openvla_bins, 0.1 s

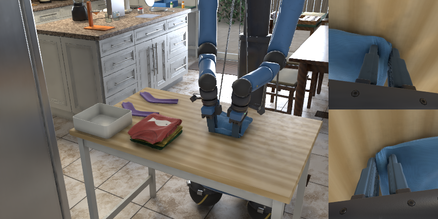R 217 81 1516, 17 87 46, 49 -48 73, 19. L 311 100 1466, 2 84 54, -49 48 -73, 20. Base. Camera 1505, -3 -91 -41

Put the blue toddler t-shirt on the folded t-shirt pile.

128 127 129 128 128 127 39 128 128 128 129 128 128 38 128 128 128
